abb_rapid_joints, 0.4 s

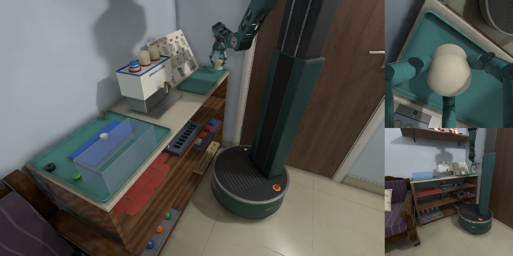R joints 87 25 75 -28 -71 -134, 54 -495 864, 0 -1 -100, 65 76 0, 52, tips 0 -34 152, 30 17 152, -29 17 152. Torso joints 744. Base. Camera 677 782 1362, -25 -76 -61, -95 32 -2
MoveAbsJ [87.4,25.0,74.9,-27.7,-70.5,-134.0], vmax, fine, tool0;
g_MoveTo 51.5;
Set_thumb [0.0,-33.8,152.0];
Set_index [29.7,17.2,151.8];
Set_middle [-29.5,17.0,151.9];
Set_torso [744.1];
Set_base [0.0,0.0,0.0];

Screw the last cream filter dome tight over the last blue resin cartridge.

MoveAbsJ [77.6,18.6,96.6,-25.1,-82.9,-143.6], vmax, fine, tool0;
g_MoveTo 36.6;
Set_thumb [0.0,-17.8,146.4];
Set_index [9.8,5.8,143.5];
Set_middle [-9.0,5.3,143.3];
